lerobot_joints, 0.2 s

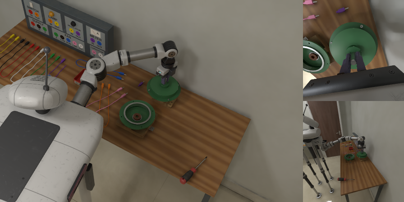R joints -5 105 90 63 76 96 56, 807 -292 145, -1 -1 -100, 91 -41 0, 16. Torso joints 553. Base. Camera -461 -525 1569, 61 14 -78, 32 -94 8
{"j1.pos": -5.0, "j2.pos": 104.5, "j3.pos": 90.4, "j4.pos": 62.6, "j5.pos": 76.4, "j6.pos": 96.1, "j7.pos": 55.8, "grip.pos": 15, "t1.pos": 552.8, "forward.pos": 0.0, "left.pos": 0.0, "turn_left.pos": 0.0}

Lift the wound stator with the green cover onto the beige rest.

{"j1.pos": -4.9, "j2.pos": 103.2, "j3.pos": 91.3, "j4.pos": 62.9, "j5.pos": 77.3, "j6.pos": 94.6, "j7.pos": 55.8, "grip.pos": 0, "t1.pos": 553.3, "forward.pos": -0.1, "left.pos": 0.0, "turn_left.pos": 0.0}
